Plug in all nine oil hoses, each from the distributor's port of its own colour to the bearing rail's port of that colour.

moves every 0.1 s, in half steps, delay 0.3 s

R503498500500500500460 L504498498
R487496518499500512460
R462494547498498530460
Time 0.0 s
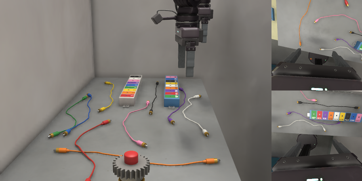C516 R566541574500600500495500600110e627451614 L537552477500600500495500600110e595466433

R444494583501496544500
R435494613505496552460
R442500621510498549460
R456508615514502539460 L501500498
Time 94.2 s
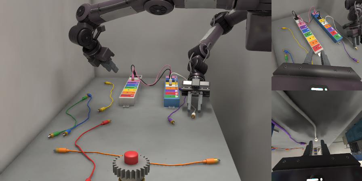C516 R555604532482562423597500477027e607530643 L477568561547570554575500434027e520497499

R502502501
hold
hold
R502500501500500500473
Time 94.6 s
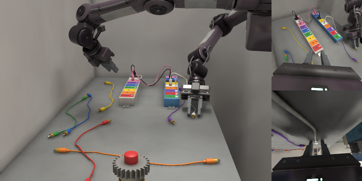C516 R554607531482561423597500477027e606532641 L478568561547570554575500434027e520497499

hold
hold
hold
hold
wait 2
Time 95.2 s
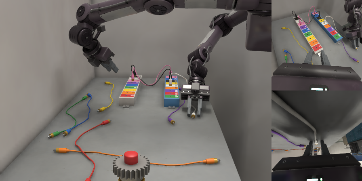C516 R554607531482561423597500477013e606532641 L478568561547570554575500434027e520497499

hold
R501474506501504496500
R497446515501510491500
R492426526501520481500
R489420534501532471500
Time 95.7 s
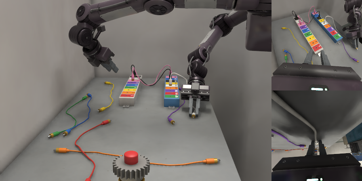C516 R554605531482562423597499476013e606531642 L477568561547570554575500434027e520497499

R484418540499548460500
R483422545496558453500e514462522
R483432549496564451500e512462521
R479442554496568451500
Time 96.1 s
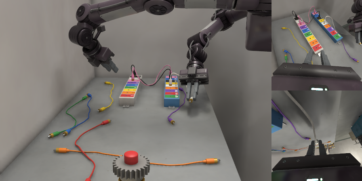C516 R551588539477566429586479453013e610523648 L478568561547570554575500434027e520497499

R476458562493570454500
R473472569492572455500
R470486577488574458500
R470496581487574459500
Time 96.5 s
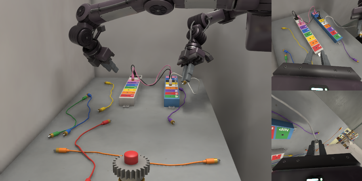C516 R547576549470573438548455424013e612518651 L478568562547570554575500434027e520498499

R469500583486574464500
R467500582487576466500
R469500583484578467500e513492506
R469500583482580470500e511492505
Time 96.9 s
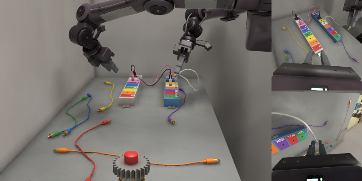C516 R540574566463578450486442420013e617515654 L478568562547570554575500434027e520497499

R469498583483580476500e509496504
R470500581482578477500e506502502
R469498583479580481500e504502501
R469498583477580484500e503502500
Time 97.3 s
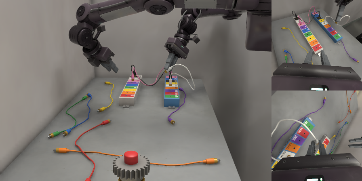C516 R532574587456583466428444459013e622513656 L478568562547570554575500434027e520497499

R469498583478580487500e500502500
R469500583478580490500e496502499
R467498582476582493500
R467498582473582496500
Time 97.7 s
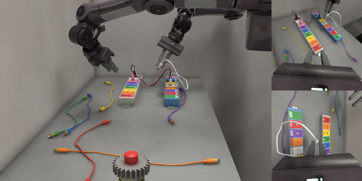C516 R525574606451585481413453517013e624514656 L478568562547570554575500434027e520497499

R470498581473580500500
R473498577476574503500
R484498547486546502500
R495498514494516501500
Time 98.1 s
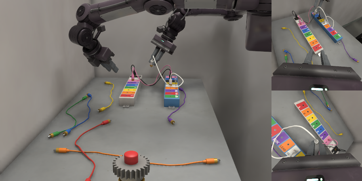C516 R518574622447585494435464567013e623515656 L478568562547570554575500434027e520497499

hold
hold
hold
hold
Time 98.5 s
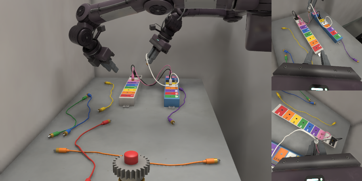C516 R515574631445584501457471586013e623516655 L478568562547570554575500434027e520497499

hold
R502498497
hold
R502498497
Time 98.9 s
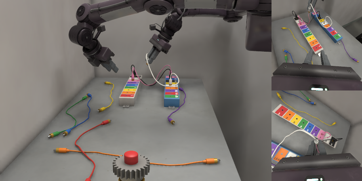C516 R515574630445584501457471585013e623516655 L478568562547570554575500434027e520497499

hold
hold
R484498530488534504500
R464498562477568508500
R450500568472576512500
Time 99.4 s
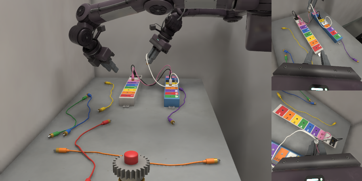C516 R515574630445584501457471585013e623516655 L478568562547570554575500434027e520497499

R446504560472574515500e456512479
R450514548476564513500e459516479
R459524535482548512500e464520478
R473540520489532509500
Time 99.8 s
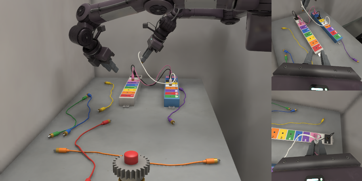C516 R504575644443581515509488599013e617519653 L478568562547570554575500434027e520497499

R488550511495518507500
R498554503
R501544498499502502500
R502530497
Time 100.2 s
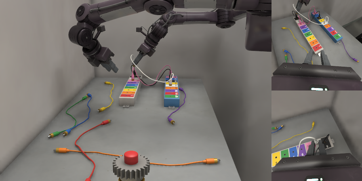C516 R497582649443579522535499594013e613523649 L477568562547570554575500434027e520497499

R502516497
R503506500
hold
hold
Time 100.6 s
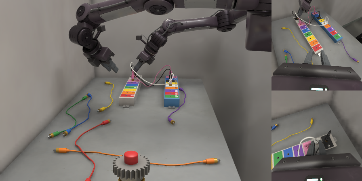C516 R497591649443579522536500593013e613527648 L477568562547570554575500434027e520497499

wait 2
R501504498
R500510500
R500512500
R503510500
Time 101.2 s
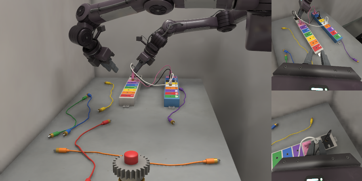C516 R497591649443579522536500593013e613527648 L478568562547570554575500434027e520497499

R506512499
R506512499
R504510498
hold
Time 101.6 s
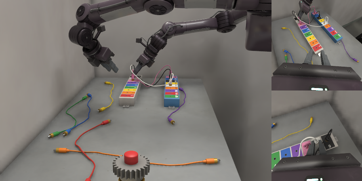C516 R497594650443579522536500593013e612528647 L477568562547570554575500434027e520497499

hold
R504512498
R505518496
R505520496500498497500
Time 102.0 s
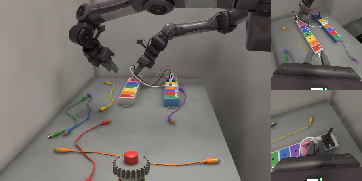C516 R497595650442578523536500593013e613529647 L478568562547570554575500434027e520497499

R505520496499498494500
hold
hold
R505514496498508496500
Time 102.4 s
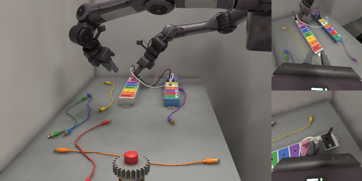C516 R497596650442578523536500593013e613529646 L478568562547570554575500434027e520497499

R505514496498516496500
R505514496500518497500
R505514496500516497500
R502514497498510496500
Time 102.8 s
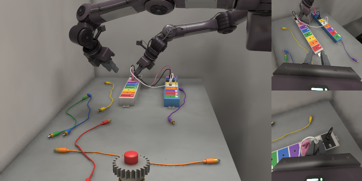C516 R497596650443579524538500592013e612529646 L478568562547570554575500434027e520498499

hold
hold
hold
R501504498498484499500
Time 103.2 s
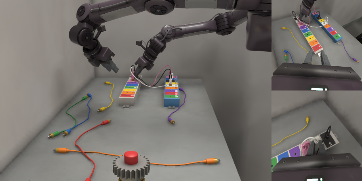C516 R497597650446579530549500587013e610531644 L478568561547570554575500434027e520497499

R501496498500470500500e510482514
R502494497500478500500
hold
hold
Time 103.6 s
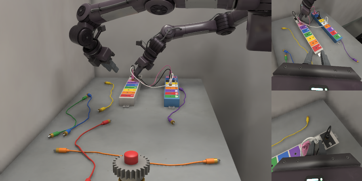C516 R497597650445579528545500589013e611530645 L478568562547570554575500434027e520498499

hold
R501496498502500501514
hold
R501498498
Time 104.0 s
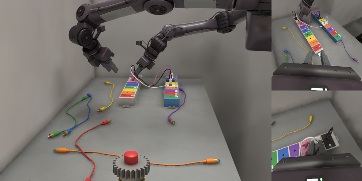C516 R497597650443579522536500593013e612528647 L477568562547570554575500434027e520497499

hold
hold
hold
hold
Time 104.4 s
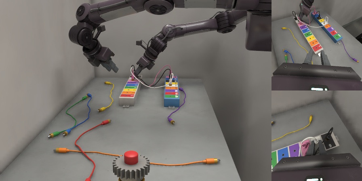C516 R497596650443579523536499593016e612528646 L478568562547570554575500434027e520497499

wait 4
R503498500
hold
hold
R516478494 L523510484483492493510
R530456489 L542522468465482483500e498492486
R540436484 L557530457453474480500e496486463
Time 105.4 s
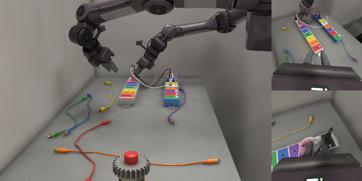C516 R497596650443579523536499593027e612528647 L478568562547570554575500434027e520497499

R543426481 L568534448442470479500e494482467
R541426483 L575540442436464480500e500488473
R534434487 L575542442432460482500e499488484
R523452492 L575542442432460486500e499488494
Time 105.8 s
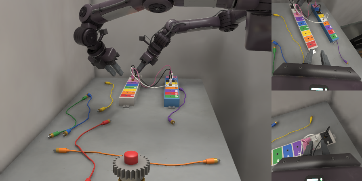C516 R502589648443579523536500593027e617526650 L484573557549576544581479446027e519495493

R516472494 L575542442431458491500e498494499
R508482499 L573540441431456498500e501494506
R504494498 L572542443432456503500e501496516
L568540448434456507500e502506526
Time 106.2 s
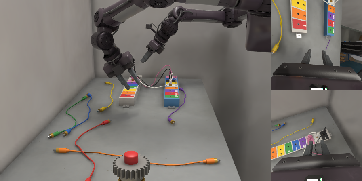C516 R509575645443579523536499593027e622523653 L500582544551584517586451489037e519492486

L563540452434456510500e501512537
L553538456438458515500e502512546
L544534465446464518500e505510552
L536526474458474515500e504508549
